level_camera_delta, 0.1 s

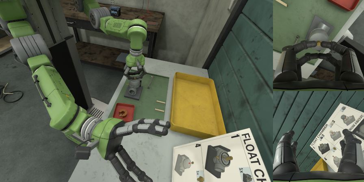R 57 298 87, 89 -11 -44, -18 80 -57, 126, tips 18 -74 147, 18 74 147, -18 74 147, -18 -74 147. L 19 473 556, 0 100 0, -97 0 -22, 7, tips 18 12 130, 18 -11 131, -18 -6 129, -18 6 130. Base. Camera 591, 5 72 69, 100 -7 0

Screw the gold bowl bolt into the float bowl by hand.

R500500500t500500500i500500500m500500500r500500500 L499500499500497500493t500499500i500502500m500501500r500499500 B500500500
